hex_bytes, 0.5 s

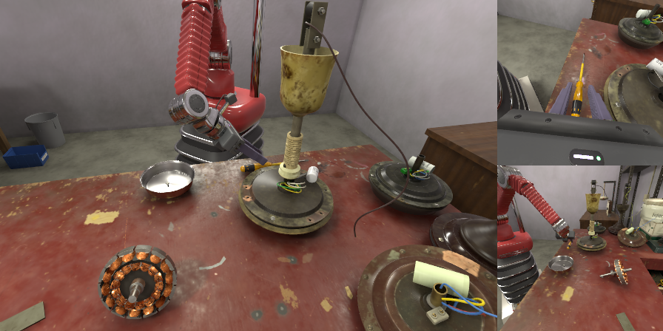R 50 426 674, 70 67 26, 36 0 -93, 39. Camera 479, 2 57 82, 100 -4 0

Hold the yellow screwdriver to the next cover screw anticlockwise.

6FF7F58F67BF804847B10
